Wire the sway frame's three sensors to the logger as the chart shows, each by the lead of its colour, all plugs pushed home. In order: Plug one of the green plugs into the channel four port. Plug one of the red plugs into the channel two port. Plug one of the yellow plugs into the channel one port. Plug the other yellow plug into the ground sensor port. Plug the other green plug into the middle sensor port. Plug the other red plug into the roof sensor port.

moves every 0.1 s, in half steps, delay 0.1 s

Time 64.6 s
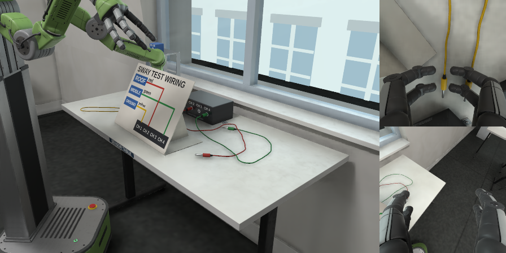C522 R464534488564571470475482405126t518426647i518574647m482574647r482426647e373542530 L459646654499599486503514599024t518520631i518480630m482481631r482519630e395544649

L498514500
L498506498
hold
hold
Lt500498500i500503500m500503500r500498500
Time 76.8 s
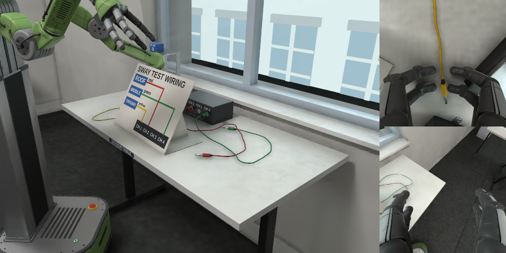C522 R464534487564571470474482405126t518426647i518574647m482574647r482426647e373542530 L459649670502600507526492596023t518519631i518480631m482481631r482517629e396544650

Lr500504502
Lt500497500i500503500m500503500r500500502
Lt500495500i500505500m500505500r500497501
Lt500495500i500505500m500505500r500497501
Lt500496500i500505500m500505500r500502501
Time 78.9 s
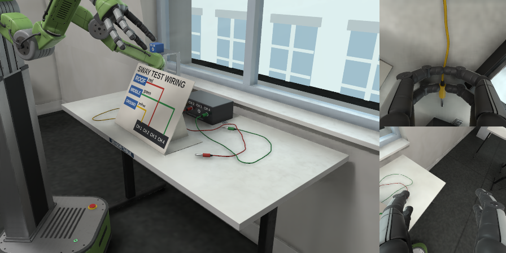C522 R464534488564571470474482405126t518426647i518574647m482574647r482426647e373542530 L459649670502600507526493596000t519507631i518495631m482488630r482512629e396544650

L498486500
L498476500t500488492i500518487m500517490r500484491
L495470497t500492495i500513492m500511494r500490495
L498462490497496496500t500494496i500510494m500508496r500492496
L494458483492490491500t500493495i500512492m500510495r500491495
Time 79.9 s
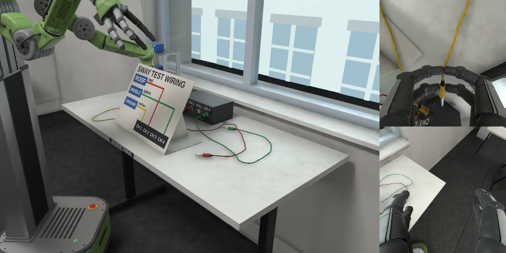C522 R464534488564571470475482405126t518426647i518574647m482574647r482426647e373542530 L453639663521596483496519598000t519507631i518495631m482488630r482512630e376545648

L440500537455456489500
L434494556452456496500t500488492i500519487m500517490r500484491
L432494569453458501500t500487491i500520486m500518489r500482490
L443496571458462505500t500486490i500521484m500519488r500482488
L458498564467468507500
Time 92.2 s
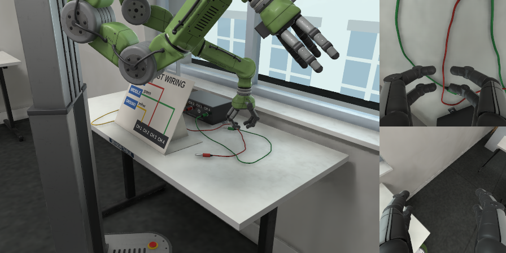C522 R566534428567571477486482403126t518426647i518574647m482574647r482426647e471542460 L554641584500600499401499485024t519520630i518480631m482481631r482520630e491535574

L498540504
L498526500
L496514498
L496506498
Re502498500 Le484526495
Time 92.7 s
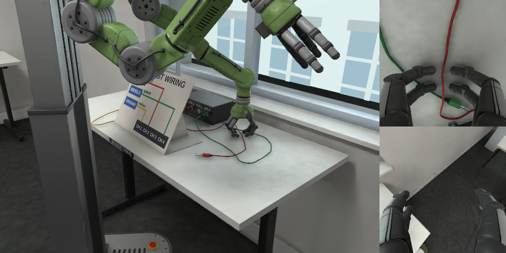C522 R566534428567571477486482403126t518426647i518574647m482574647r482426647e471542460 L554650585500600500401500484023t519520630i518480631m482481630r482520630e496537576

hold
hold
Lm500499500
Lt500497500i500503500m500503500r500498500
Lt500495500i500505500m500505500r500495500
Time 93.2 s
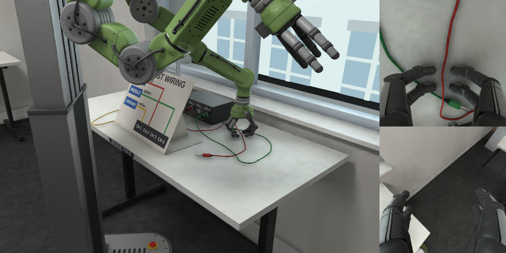C522 R566534428567571477486482403126t518426647i518574647m482574647r482426647e470542460 L554650585500600500401500484023t519520630i518481630m482481630r482520630e493540575

Li500505500
Lt500497500i500505500m500505500r500495500
Lt500497500i500505500m500505500r500495500
Li500505500m500505500r500495500
Lt500497500i500505500m500505500r500495500
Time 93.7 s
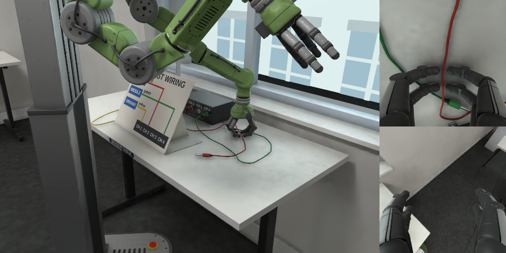C522 R566534428567571477486482403126t518426647i518574647m482574647r482426647e470542460 L554650585500600500401500484008t519513630i518489630m482489630r482512630e493540575

Lt500496500i500505500m500505500r500495500
Li500505500m500505500r500495500
Lt500496500i500505500m500505500r500495500
Lt500495500i500505500m500505500r500495500
Li500506499m500501499r500499499
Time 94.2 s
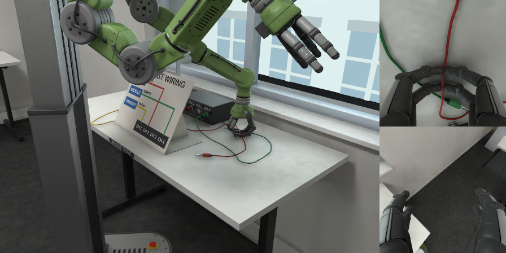C522 R566534428567571477486482403126t518426647i518574647m482574647r482426647e470542460 L554649585500600500401500484000t519510631i518493631m482492632r482509632e493540575

Lt499499498i500503498m500503498r500497498
Lt499494495i500510493m500511493r500489493
Lt500489492i500517488m500518488r500482488
Lt500486490i500521485m500522485r500478485
hold
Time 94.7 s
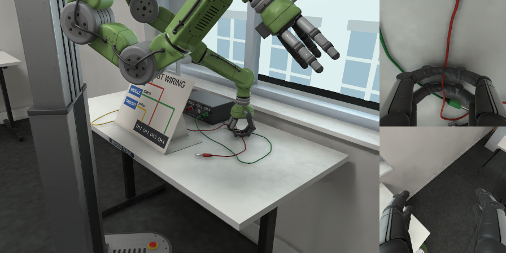C522 R566534428567571477486482403126t518426647i518574647m482574647r482426647e471542460 L554650585500600500401500484000t518508630i518495630m482494630r482508630e493540575

Li500520486
Lm500520486
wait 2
L496480502500498500500
L490460503500494500500
L480446498500488500500e445510489
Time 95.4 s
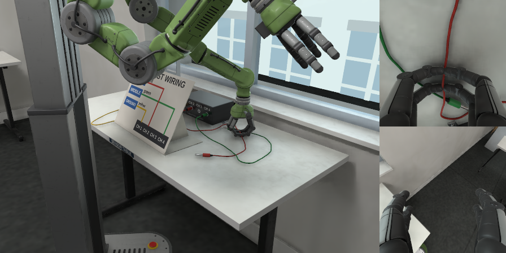C522 R566534428567571477486482403126t518426647i518574647m482574647r482426647e470542460 L554647585500600500401500483000t518507630i518496630m482494630r482508630e490540575

L465440491500482500500
L448458478500474500500
L437486467500468500500
L447518464500468500500
L463540465500472500500
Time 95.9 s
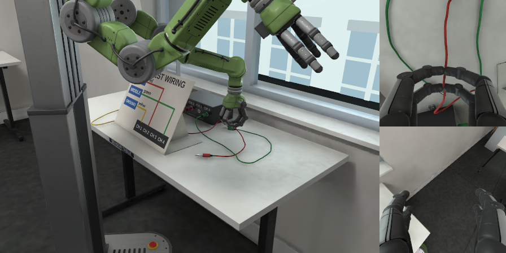C522 R566534428567571477486482403126t518426647i518574647m482574647r482426647e470542460 L542638580501600500408501462000t518507630i518496630m482494630r482508630e471544570

L482548473500480502500
L495540482500488502500
L499522490
hold
hold
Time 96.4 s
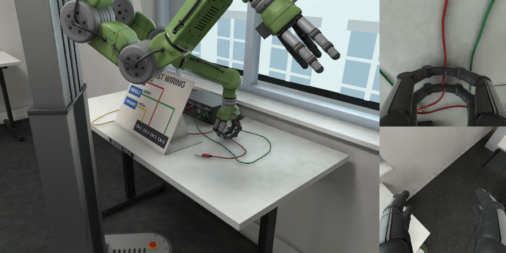C522 R566534428567571477486482403126t518426647i518574647m482574647r482426647e470542460 L539648575499600500414499450000t518507630i518496630m482494630r482508630e472546569

hold
hold
hold
Lt501490493i500516489m500516489r500482489
Lt501499497i500503495m500504495r500494495
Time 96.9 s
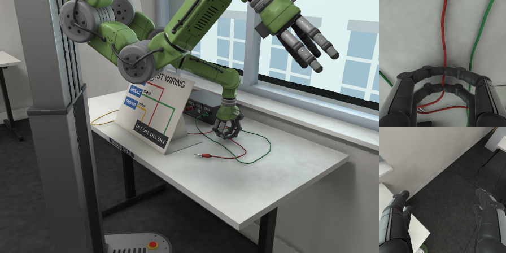C522 R566534428567571477486482403126t518426647i518574647m482574647r482426647e470542460 L538648575500600500413500450000t518507630i518496630m482494630r482508630e472546569

Lt500509500i500489500m500490500r500507500
Lt500512501i500485501m500487500r500511500
Lt500512502i500485502m500486501r500513501
Lt500505501i500492501m500493501r500507501
Lt500501500
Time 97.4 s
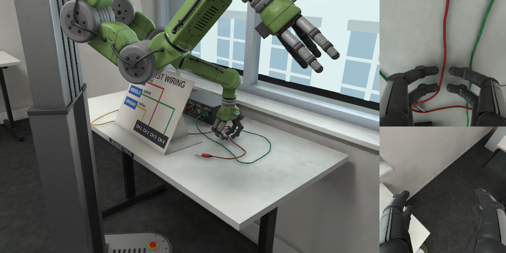C522 R566534428567571477486482403126t518426647i518574647m482574647r482426647e470542460 L538648575500600500413500450023t518520631i518481631m482481630r482519630e472546569

Li500501500
Lt500499500i500501500m500501500
hold
hold
L498492500
L498484500
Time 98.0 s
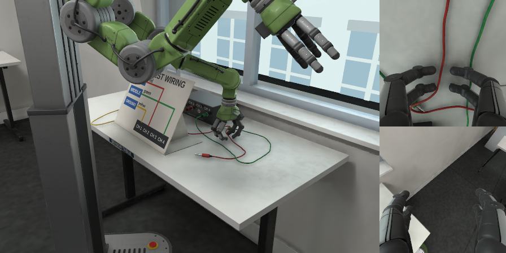C522 R566534428567571477486482403126t518426647i518574647m482574647r482426647e470542460 L538647575500600500413500450023t518519631i518481631m482480630r482520631e472546569

L498478500
L498474502500498500500
L503464508500494498500
L507462515500486498500
L515476531498472500500
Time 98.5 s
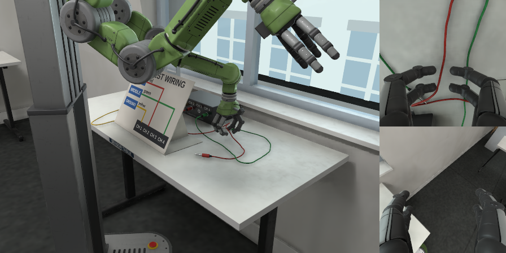C522 R566534428567571477486482403126t518426647i518574647m482574647r482426647e470542460 L539640576501600500415501447023t518519631i518481631m482481630r482520631e469544569

L524494546498460500500
L531510554498450498500
L533516557500446498500
L533502555502450500500
L530486550502456502500
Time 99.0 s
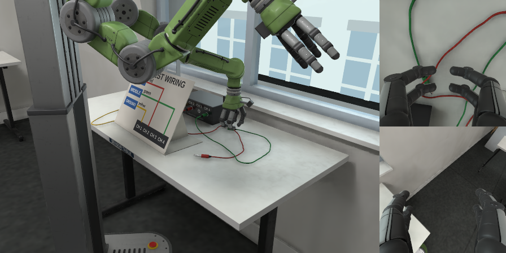C522 R566534429567571478486482403126t518426647i518574647m482574647r482426647e470542460 L547641589501600499445500417023t518519631i518481631m482481630r482520631e481541576

L523484540502466502500
L514492529500478500500
L505496516500490500500
hold
hold
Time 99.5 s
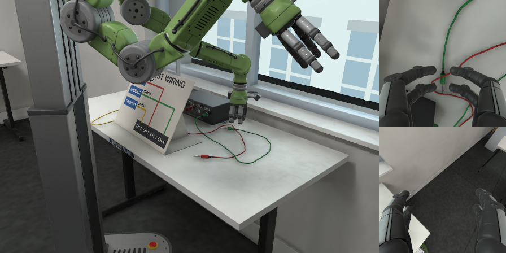C522 R566534429567571477486482403126t518426647i518574647m482574647r482426647e470542460 L552638597500600499465499406023t518519631i518481631m482481630r482520631e487538579

L498500498
hold
L502500498
L515504493498498494500
L531512485497498488500
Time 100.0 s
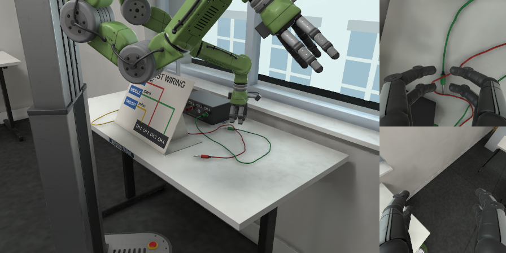C522 R566534428567571477486482403126t518426647i518574647m482574647r482426647e470542460 L554639596502600499465500406023t518519631i518481631m482481630r482520631e488538579

L531520485497500488500
L523526490497500490500
L514530495
L504530498
L494520501500500500500e508506503
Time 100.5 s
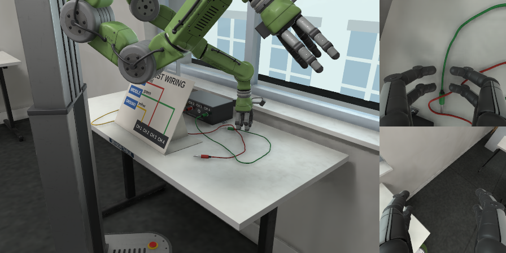C522 R566534428567571477486482403126t518426647i518574647m482574647r482426647e470542460 L560647594508600497465500406023t518519631i518481631m482481630r482520631e495538580

L484508505500500502500e496510500
L477502508502500506500e492506501
L471500508503500508500e492504501
L471500508503500508500
L473502508503500508500
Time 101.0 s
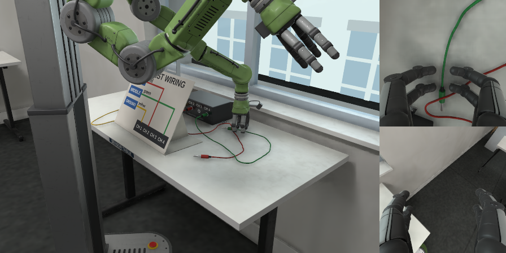C522 R566534428567571477486482403126t518426647i518574647m482574647r482426647e470542460 L554648596502600499465500406023t518519631i518481631m482481630r482520631e492540580

L482504505502500506500
L490504503
L496502500
hold
L498498498
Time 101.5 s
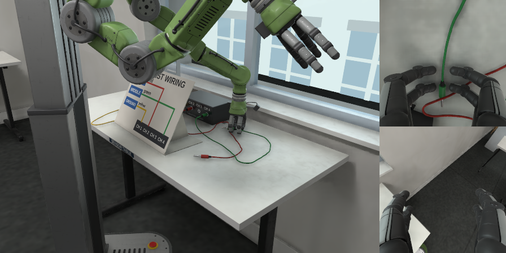C522 R566534429567571477486482403126t518426647i518574647m482574647r482426647e470542460 L552650597500600500465500406023t518519631i518481631m482481630r482520631e493540581

hold
Lt500495500i500505500m500505500r500495500
hold
Li500505500m500505500r500495500
Lt500497500i500505500m500505500r500495500
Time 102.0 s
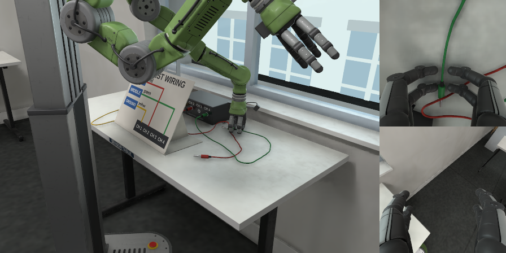C522 R566534428567571477486482403126t518426647i518574647m482574647r482426647e470542460 L552650597500600500465500406013t518515631i518485631m482485630r482516631e493540581

Li500505500m500505500r500495500
Lt500497500i500505500m500501500r500498500
Lt500496500i500505500m500499500r500500499
Lt500496500i500505500r500500499
Lt500496500i500505500
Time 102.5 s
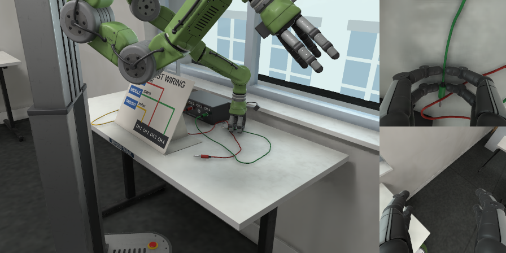C522 R566534428567571477486482403126t518426647i518574647m482574647r482426647e470542460 L552650597500600500465500406003t518510631i518492631m482486631r482514631e493540581

Lt500496500i500505500
Lt500495500i500506500
Lt500500499i500502499m500501499
Lt500495496i500509494m500509496r500491496
Lt500489492i500517488m500517491r500484491
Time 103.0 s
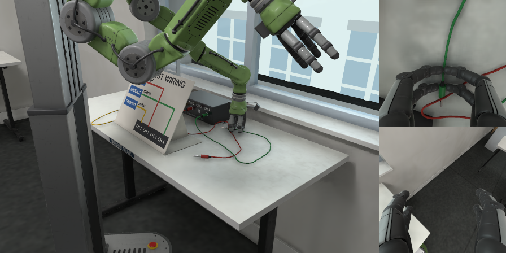C522 R566534428567571477486482403126t518426647i518574647m482574647r482426647e470542460 L552649597500600500465500406000t518509631i518494631m482487630r482513630e492540581

Lt500485489i500521484m500521487r500480487
Lt500486490r500481488
Lm500519488
hold
hold
L506494498498500494500
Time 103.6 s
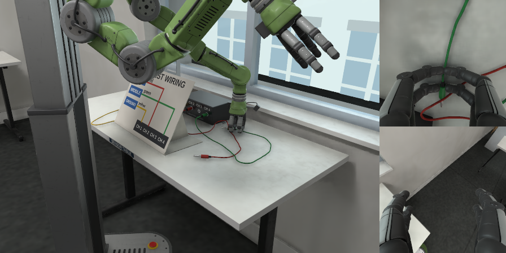C522 R566534428567571477486482403126t518426647i518574647m482574647r482426647e470542460 L552650597500600500465500406000t518508631i518495630m482489630r482512629e493540581

L518488495497500486500
L531484487494500478500
L543482482490500473500
L549480482487500469500
L551476482487500467500
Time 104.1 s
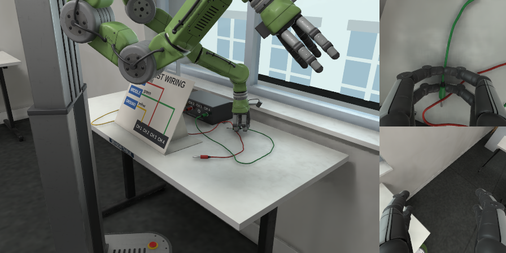C522 R566534428567571477486482403126t518426647i518574647m482574647r482426647e470542460 L559647594514599495465500406000t518508631i518495630m482489630r482512629e488542580

L543470484489500469500
L531462489492500471500
L514458495492500477500
L498458500495500484500
L494472501497500492500
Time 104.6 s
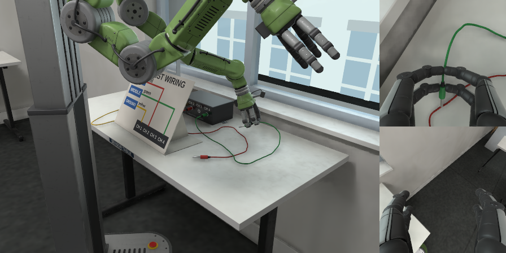C522 R566534429567571477486482403126t518426647i518574647m482574647r482426647e470542460 L570638590539591486465500406000t518508631i518495630m482489630r482512629e479546578

L496490500498500496500
hold
hold
hold
hold
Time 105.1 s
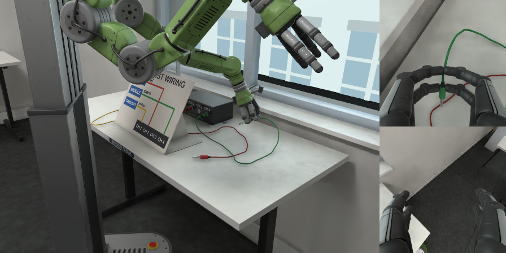C522 R566534429567571477486482403126t518426647i518574647m482574647r482426647e470542460 L570635590543589484465500406000t518508631i518495630m482489630r482512629e476547578

hold
hold
hold
hold
L478490496
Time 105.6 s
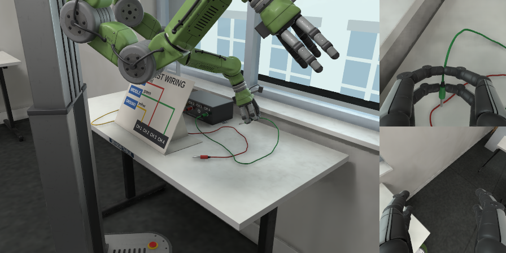C522 R566534428567571477486482403126t518426647i518574647m482574647r482426647e470542460 L569635590543589484465500406000t518508631i518495630m482489630r482512629e476547578

L453480494502502502500
L425470494505504508500
L407464496507508513500
L400464506512514521500
L403466520516520529500
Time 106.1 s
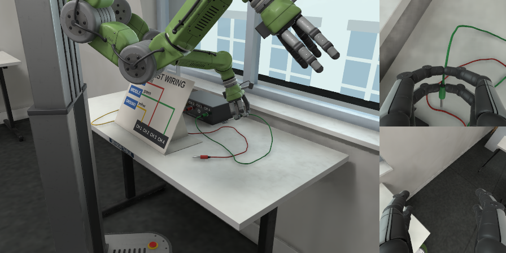C522 R566534429567571477486482403126t518426647i518574647m482574647r482426647e470542460 L555629589538592486462501407000t518508631i518495630m482489630r482512629e461548574

L407472534521526536500e482490496
L412478546522530542500e498492500
L414482555520534544500
L417484561518536545500
L417488567516538545500
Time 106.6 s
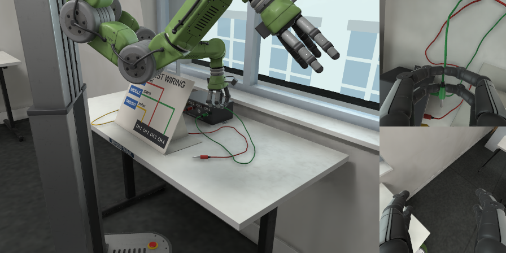C522 R566534429567571477486482403126t518426647i518574647m482574647r482426647e470542460 L527622602501600500437501422000t518508631i518495630m482489630r482512629e456545573

L420492569514538545500
L422494571510538541500
L422496571507538538500
L420496571503536536500
L418498569501536532500
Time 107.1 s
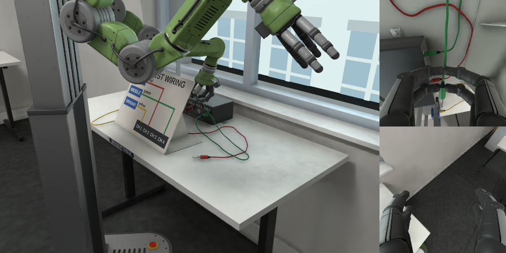C522 R566534429567571477486482403126t518426647i518574647m482574647r482426647e470542460 L505620621468594515417480448000t518508631i518495630m482489630r482512629e458545576

L418498569500534528500
L416498569498534526500
L414498570496532522500
L413498566494532521500
L415498565494532521500
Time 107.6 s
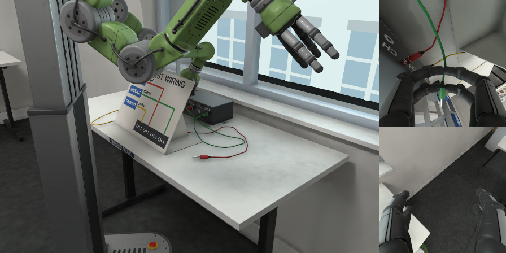C522 R566534429567571478486482403126t518426647i518574647m482574647r482426647e470542460 L483620641454585525412459476000t518508631i518495630m482489630r482512629e453548577

L415498565494532519500
L413496566493532517500
L411496566493532515500
L413494566491532515500
L413494566491534515500
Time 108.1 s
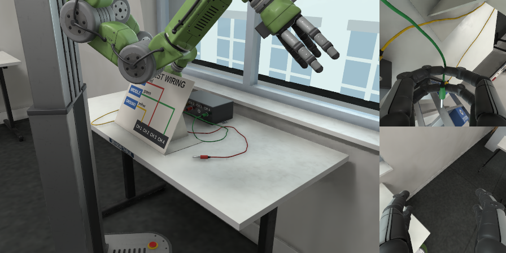C522 R566534429567571478486482403126t518426647i518574647m482574647r482426647e470542460 L460619659450580533416446505000t518508631i518495631m482489630r482512629e448550578

L415492567491536513500
L415488567491536513500
L417482567489538515500
L425478567489540515500
L445474557491540513500
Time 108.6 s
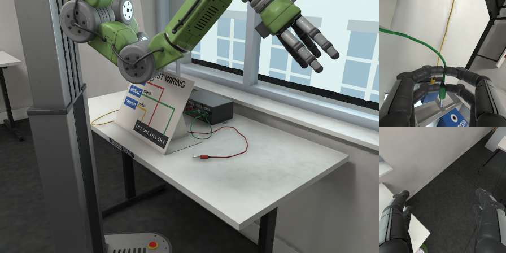C522 R566534429567571478486482403126t518426647i518574647m482574647r482426647e470542460 L438616678452578540431438538000t518508631i518495631m482489630r482512629e445551582

L464468543493536511500
L486466527497530508500
L503472514499522506500
L506482505500512504500
L502494502
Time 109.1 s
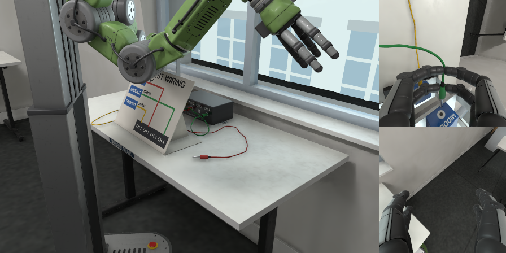C522 R566534429567571477486482403126t518426647i518574647m482574647r482426647e470542460 L433610687458577548448436557000t518508631i518495631m482489630r482512629e443550582

L498498500
hold
hold
hold
hold
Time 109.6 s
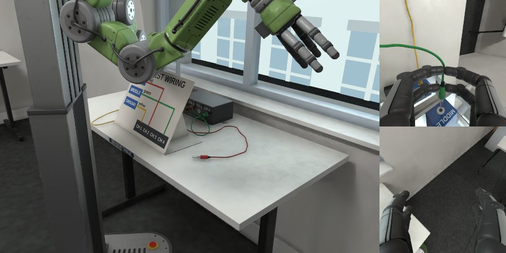C522 R566534429567571477486482403126t518426647i518574647m482574647r482426647e470542460 L433609688458576549450436558000t518508631i518495631m482489630r482512629e443550582

hold
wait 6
L504500504
L509502509
L511502509
L511500509
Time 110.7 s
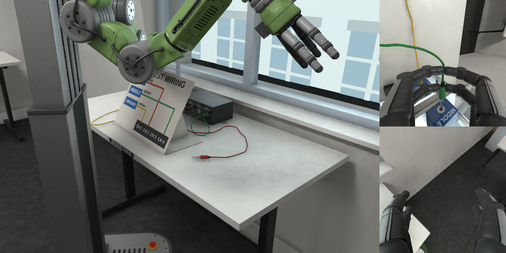C522 R566534429567571477486482403126t518426647i518574647m482574647r482426647e470542460 L434609688458576549450436557000t518508631i518495631m482489630r482512629e444550583

L511498509
L511496509
L511496509
L511498509
L513496513
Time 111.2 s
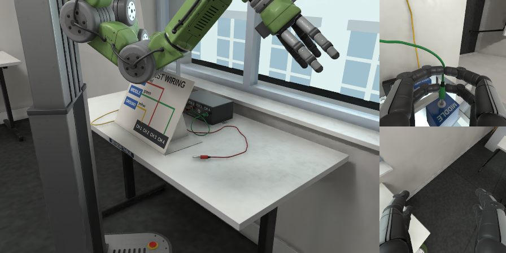C522 R566534429567571477486482403126t518426647i518574647m482574647r482426647e470542460 L438609691458576549450436558000t518508631i518495631m482489630r482512629e445549587

L515496515
L515496513
L519494516
L522494518
L520496518
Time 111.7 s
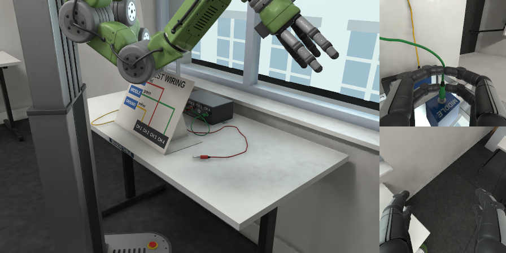C522 R565534428567571478486482403126t518426647i518574647m482574647r482426647e470542460 L441609693458577549450436558000t518508631i518495631m482488630r482512629e447548590

L513496515
hold
hold
hold
L504496506
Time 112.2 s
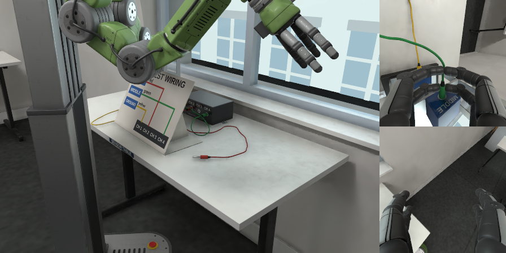C522 R565534428567571478486482403126t518426647i518574647m482574647r482426647e470542460 L442609694458577549450436558000t518508631i518495631m482488630r482512629e447548591

L498498500
L496498496500500500500
L496498496
L496498496
hold
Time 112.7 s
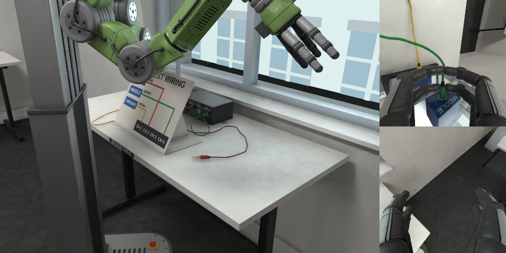C522 R566534429567571477486482403126t518426647i518574647m482574647r482426647e470542460 L442609694458577549450436558000t518508631i518495631m482489630r482512629e447548590

hold
L498498498
L500498500
L500498500t501492493i500513489m500513492r500487492
Lt501503498i500498497m500502498r500498498
Lt501511500i500487499m500493501r500507501
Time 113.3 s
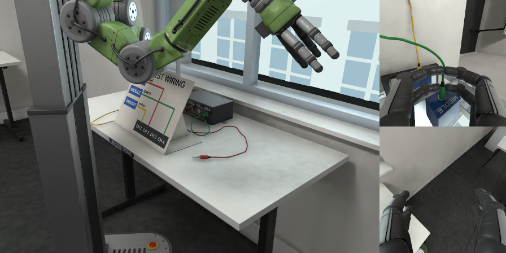C522 R566534429567571477486482403126t518426647i518574647m482574647r482426647e470542460 L442609694458577549450436558000t518508630i518495631m482488630r482512630e447548590

Lt500512501i500485501m500492501r500508501
Li500487501m500492501r500508501
Lt500503500i500495500m500496500r500503500
Li500499500m500499500
Lt500499500m500501500r500499500
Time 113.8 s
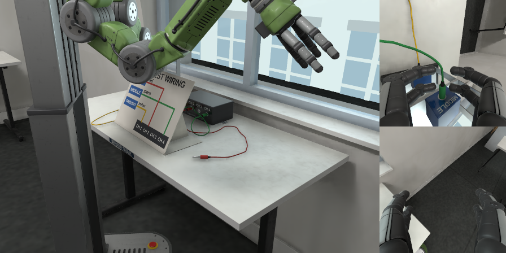C522 R566534429567571477486482403126t518426647i518574647m482574647r482426647e470542460 L442609694458577549450436558024t519520630i518480630m482480631r482520630e447548590

hold
hold
L502494496
L505488492
L507482489
L509480485
